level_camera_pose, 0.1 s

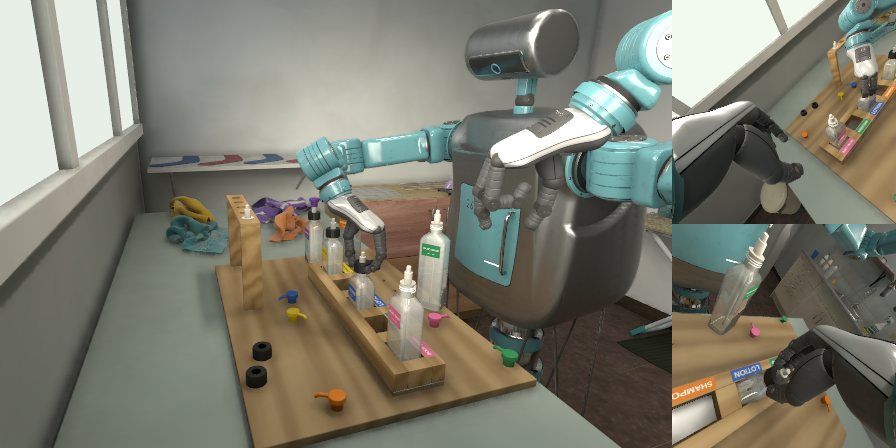R 59 308 779, -1 100 1, 80 1 -59, 25, tips 14 23 124, 24 64 126, 6 63 125. L 212 135 496, -1 98 21, 100 0 3, 25, tips 15 -19 124, 15 -74 125, 7 -44 74. Base. Camera 447, 0 28 96, 100 -2 0
R515577445499600501580501441025t500500500i500500500m500500500 L553534374499598521600500503025t500500500i500500500m500500500 B500500500

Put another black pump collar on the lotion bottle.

R515577445500600500546500411010t503521495i498489496m500493497 Lm500500499
